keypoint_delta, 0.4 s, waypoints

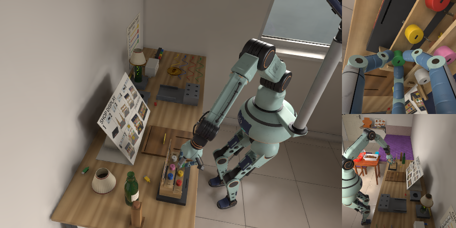R 130 869 650, -26 96 5, -95 -27 17, 18, tips 0 -18 146, 14 8 146, -15 8 146. Base. Camera 971, 6 66 75, 100 -9 0

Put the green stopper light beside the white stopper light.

R499503500486496503515505498t500512495i488492493m513492493 B500500500
